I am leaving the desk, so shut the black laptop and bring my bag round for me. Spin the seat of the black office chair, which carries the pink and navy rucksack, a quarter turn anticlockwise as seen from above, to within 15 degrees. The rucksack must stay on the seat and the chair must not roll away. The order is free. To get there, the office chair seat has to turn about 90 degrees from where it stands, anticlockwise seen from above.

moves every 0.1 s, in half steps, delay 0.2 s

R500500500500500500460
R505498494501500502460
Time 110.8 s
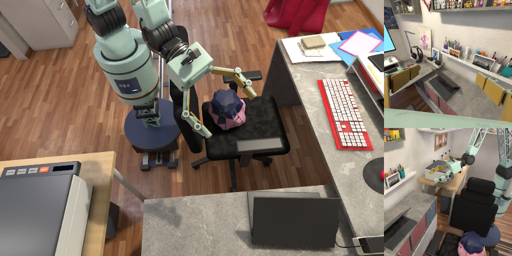C559 R519644345562541433425509435176e440498432

R514494482502498503460
R523494467503496508460
R532494456507494512460
R539500445513494518460
R539508443517492525460
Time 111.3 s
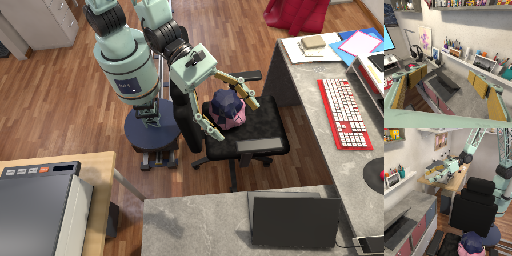C559 R524643339562545436426507433122e439498431

R536518442519490528460
R533526445517490530460
R531538439511490527460
R535552431504486525460
R537566427497484522460
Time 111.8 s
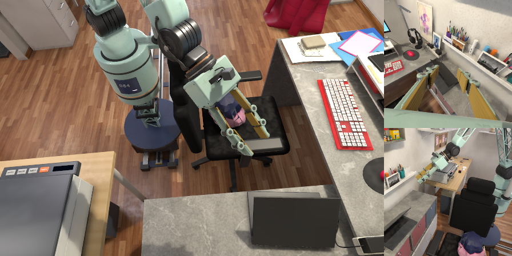C559 R534649323553567449431499428049e441501426

R537576429494482522465
R534574442493484520500
R527562452492488519500
R522550463491490514500
R525550463491492517500
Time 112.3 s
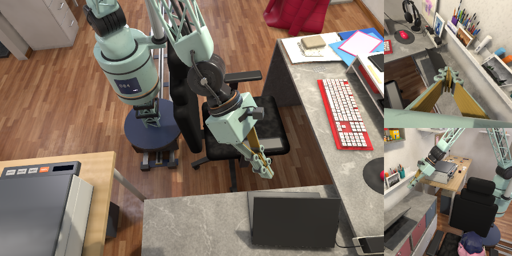C559 R542667307546576454444484419000e454516409

R530562457494490525500
R537578457497490532500
R540580450498490534500
R542580453497492530500
R545582461496494521500
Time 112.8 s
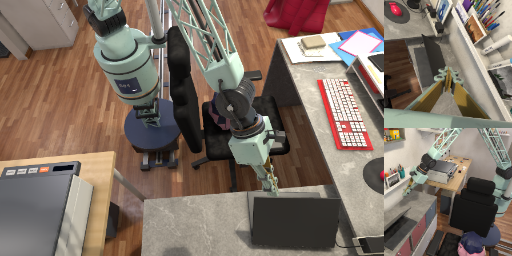C559 R551686297531584455458470414000e469532399

R547576469494496512500
R543562477
R538546484
R529532488
R520522493499498498500
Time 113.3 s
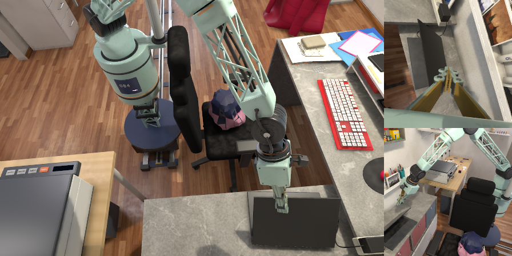C559 R562704290523586455465464413000e483551391

hold
hold
hold
R501514504
R500530510
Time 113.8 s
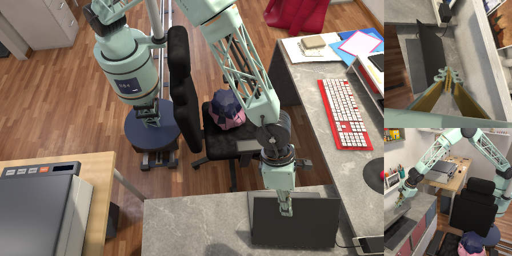C559 R564707289524586455466464413000e484554390

R502544516
R502548519
R501552524
R500554530
R501550537
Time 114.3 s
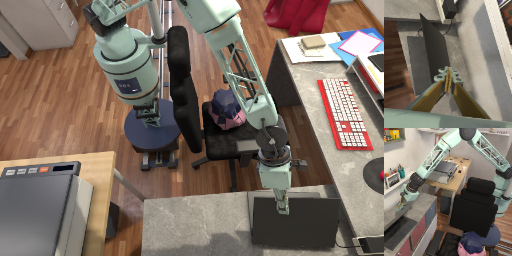C559 R564718294524586455466464413000e488558389

R500546543
R501546544
R501550544
R501556542
R501556537
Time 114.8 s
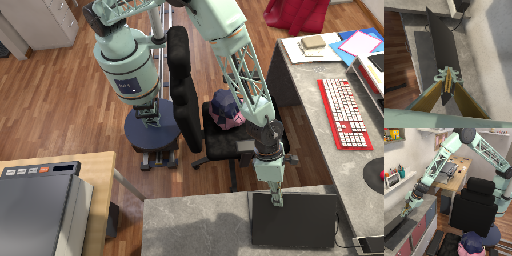C559 R565731304524586454466464413000e493563391

R499558531
R499556526
R499554521
R499548516
R498542511
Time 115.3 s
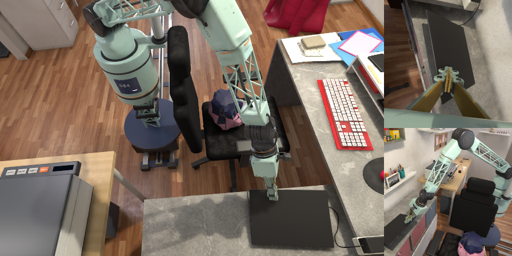C559 R565745312524586454466464413000e499572391

R500538507
R501532504
R500528503
R498524501
R498518501
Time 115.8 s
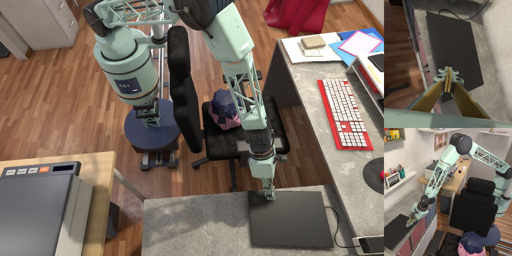C559 R565755314524586455466464413000e502579390

R500512500
hold
hold
R497490502500502500540
R494468502502504499540
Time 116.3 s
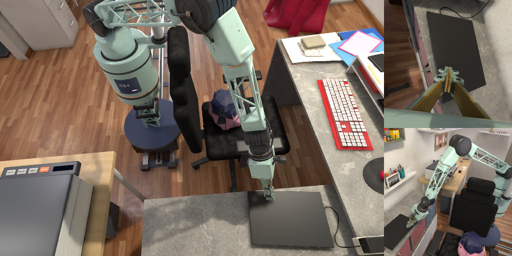C559 R565756314524586454466464413000e503580389

R490438503500508497540
R485418504500510497540
R482404509503512498540
R474396512503514498540
R467390513503516498540
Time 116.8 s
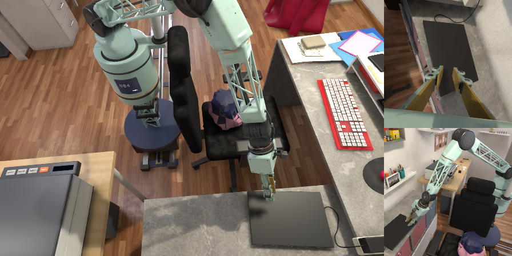C559 R562740315523585453459465416048e498566394

R464392515503518498540
R459394516503518498540
R457396520505520496540
R453398521505522496539
R450398520505522496500
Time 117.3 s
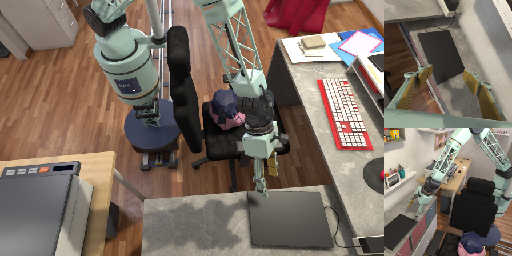C559 R553711318520585452445469423120e486542404

R447402523503522498500
R444402522505524496500
R444404525505524496500
R441404525505524496500
R438406527505524496500
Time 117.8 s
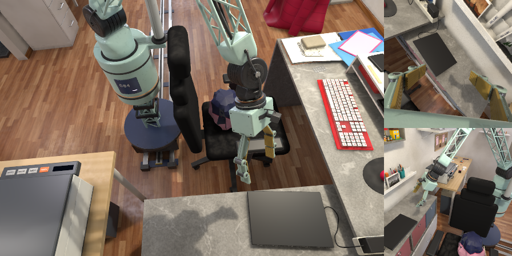C559 R540684324515585450428475435144e471521416

R435408527505526496500
R433412528504526495500
R432412529504526495500
R429416532502526493500
R426418531502526493500
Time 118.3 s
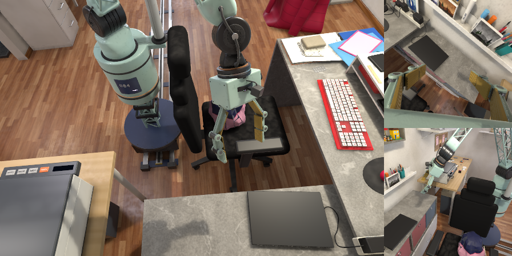C559 R523660331511586449414482452144e453504430

R423422534502526493500
R420424533502526493500
R417430536502526493500
R411434538501526494500
R408440537501526494500
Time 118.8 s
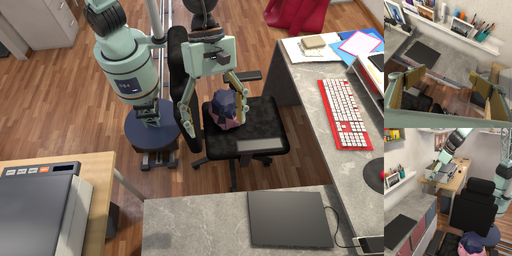C559 R502640340507585448404491472144e432491447

R405446540502526493500
R401456542504526495500
R400466543502526496500
R400478541500526497500
R402488539502524499500
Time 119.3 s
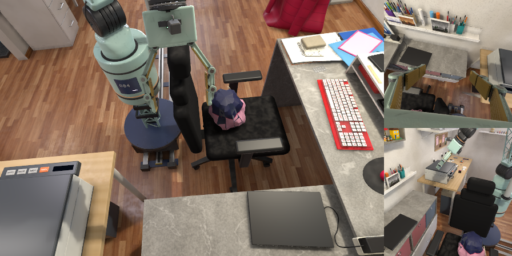C559 R477627351503585447400499493144e412483465

R415498537501520502500
R430506530502516503500
R450510520502512503500
R467508513502510503500
R483506508
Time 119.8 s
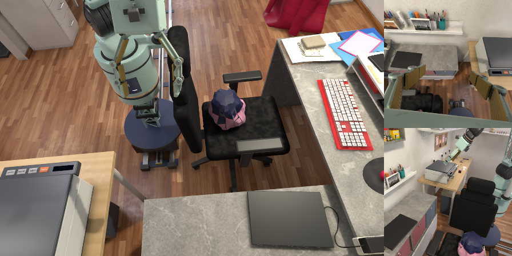C559 R457626359497584447400502509144e401480475

hold
hold
hold
B497500502
B488500506
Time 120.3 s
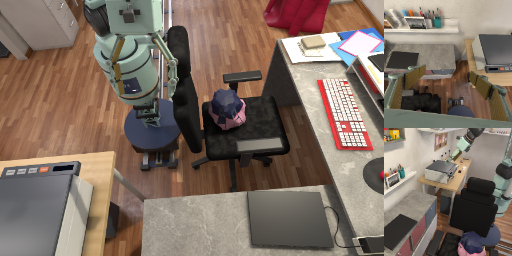C559 R455627360494585447401500511144e401480475

B474500513
B461500519
B450500524
B444501528
B441503530
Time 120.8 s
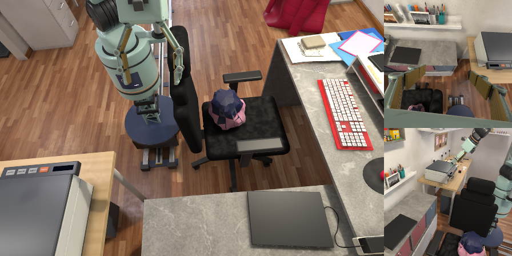C559 R461627378497585447400500506144e402480491

B442504529
B447504526
B455505523
B465505518
B478503512
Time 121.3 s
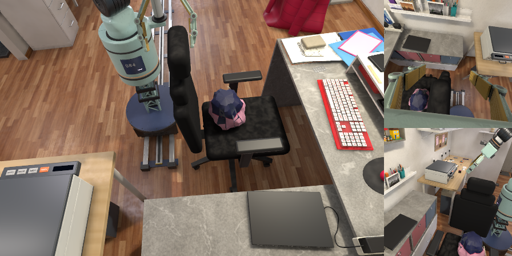C559 R472627416502584447400500496144e402480521

B491501505
hold
hold
hold
hold
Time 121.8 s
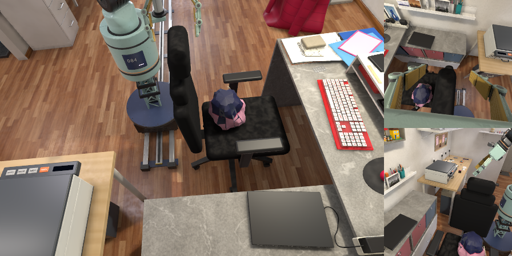C559 R474627423503585447400500494144e402480527

hold
R499512507
R500524513
R498538519
R498546523
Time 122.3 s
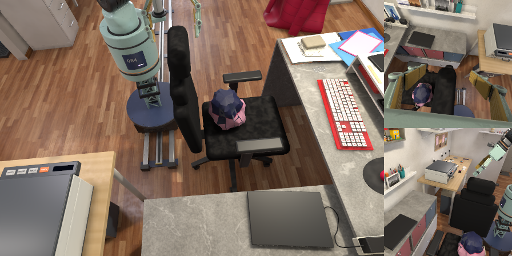C559 R474629424503585447400500494144e403481526

R499554525
R498556526503500501500
R498556521
R499558521
R500558518
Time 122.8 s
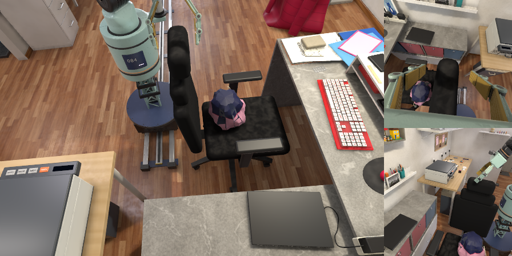C559 R474643430503585447400500494144e410482522

R498554514
R497542508
R499528503
R499514503
hold
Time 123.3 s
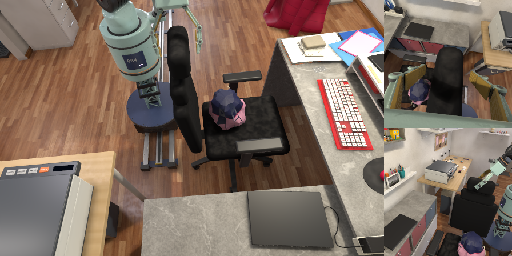C559 R474655433503585447400500494144e419484516

hold
hold
hold
hold
R499502498
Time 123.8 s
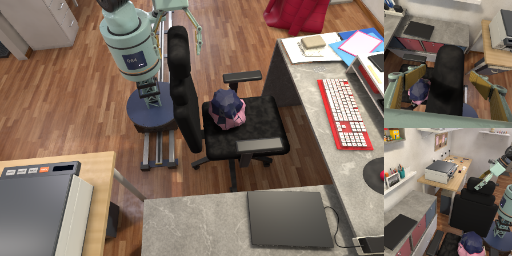C559 R474656433503585448400500494144e420484516

R500500496
hold
R500500500
hold
hold
R500502500500500500460
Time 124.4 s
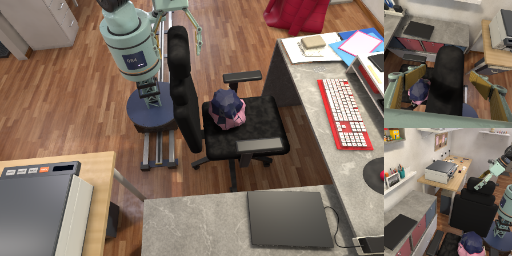C559 R474656433503585448400500494144e420484515

R500504500500500500460
R500506500500500500460
R500504500500500500460
R500504500500500500460
R500504500500500500460
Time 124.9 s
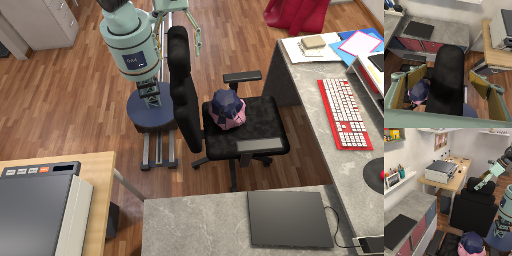C559 R473657433503585448400500494124e421485515

R500502500500500500460
R500500500500500500460
R500500500500500500490
R500500500500500500490
R500500500500500500490
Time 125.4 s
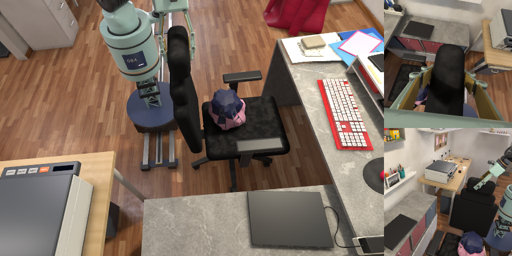C559 R473657433503585448400500494089e421485514

hold
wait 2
R501500493500498500500
R503500485500494500500
R506500477499490498500
R508500471499488498500
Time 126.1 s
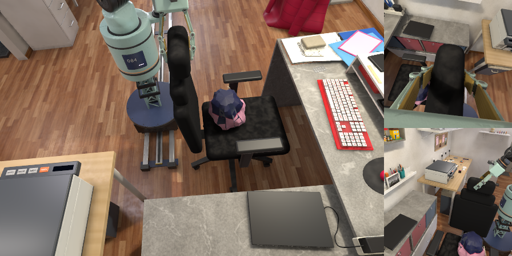C559 R474657432503585448400499493089e421485514

R509500469500486500500
R511500461500484500500
R515500454500482500500
R519500450500478500500
R525500444500476500500
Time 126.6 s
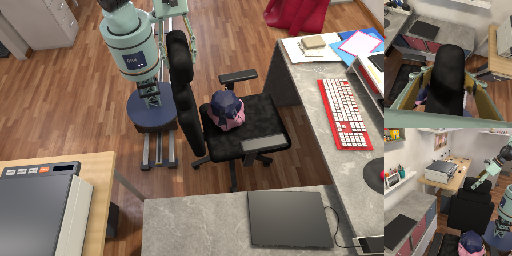C559 R476657423510585449402500480089e420485509

R530500440500474500500
R538500433499470498500
R544500432499468498500
R552500431499468498500
R559500431499466498500
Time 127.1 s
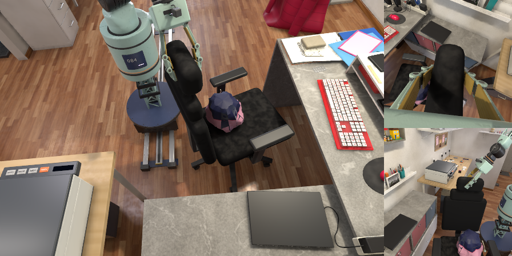C559 R483657407523585453410500456089e422488497

R570500430500462500500
R575500432500462500500
R581500438500462500500
R582500444499464498500
R582500453499466498500
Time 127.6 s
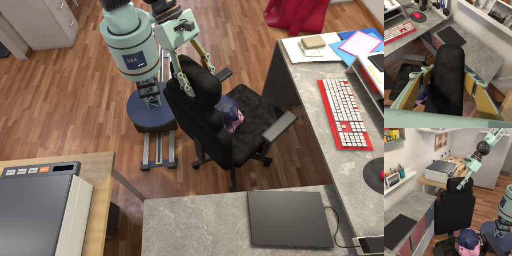C559 R499657389537586464431500428089e426495481

R586500458499466498500
R592500464499464498500
R593500470498466496500
R590500478498468496500
R586500483498470496500
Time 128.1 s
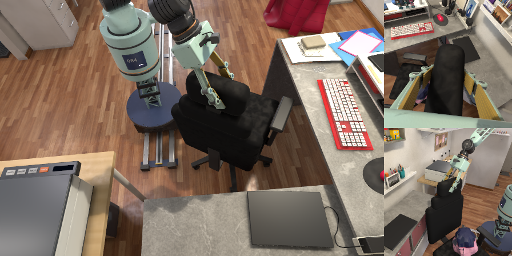C559 R521657378547586480460500408089e436505466

R579500491498474496500
R573500494498476496500
R567500499498478496500
R562500502498480496500
R554500504498484496500
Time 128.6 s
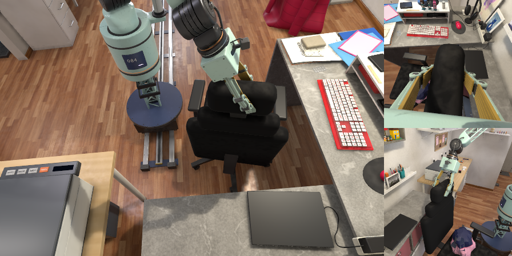C559 R541657374551586494488501401089e446514456

R547500503498488496500
R540500504499490498500
R534500505499492498500
R527500504499494498500
R520500503499498498500
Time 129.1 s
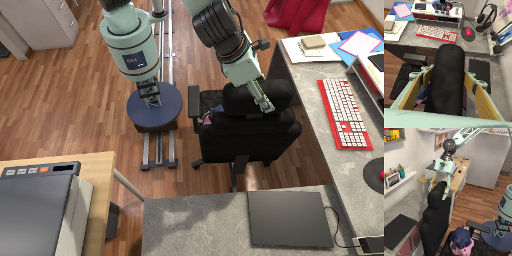C559 R553657375551586503504501400089e452520452

R513500503
hold
R503500501499504498500
hold
hold
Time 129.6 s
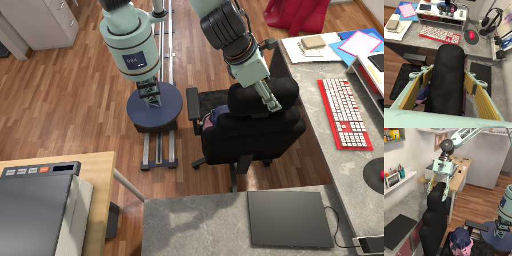C559 R556657375552585505508501400089e453521451

R502496499498504501540
R500492500498504501540
R500486500498504501540
R497476499498504501540
R496474500500504500540
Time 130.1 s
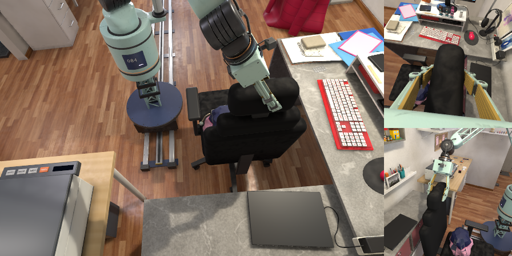C559 R556656375552585504508500400101e452520452

R496472500500502500535
R493464499
R491458500
R487452500
R486446498
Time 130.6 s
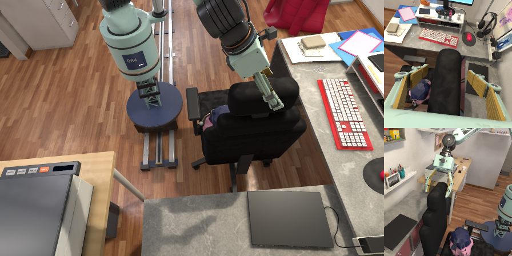C559 R554647375553585503506500400143e449516455

R486440498
R481434498
R479432499
R477430498
R474432498
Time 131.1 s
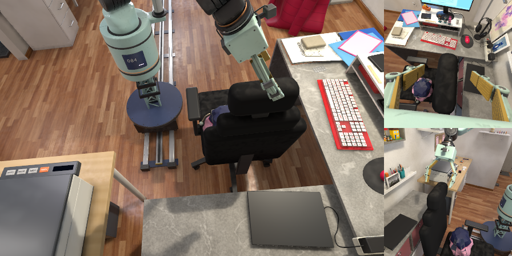C559 R550631375553585503506499400150e443510461

R476436497
R479442498
R482452500
R488470499
hold
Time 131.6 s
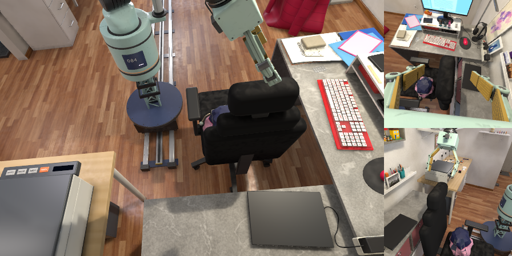C559 R544615375552585503506499400150e437505466

hold
hold
hold
hold
hold
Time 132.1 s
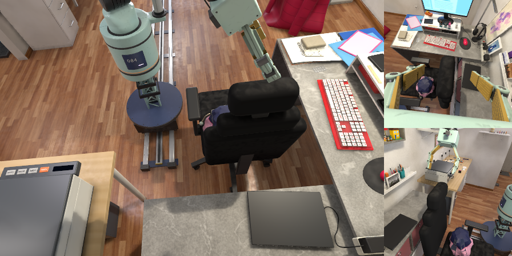C559 R543613375552585503507500400150e437505466

hold
hold
hold
hold
hold
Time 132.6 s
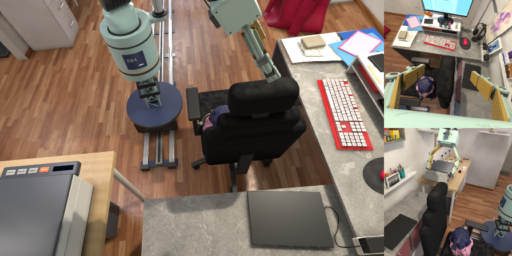C559 R543613375552585503507500400150e437505466

hold
hold
hold
hold
hold
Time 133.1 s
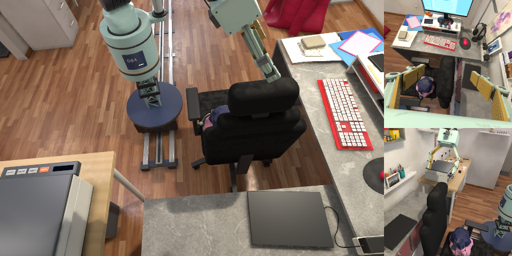C559 R543613375552585503507500400150e437505466

done
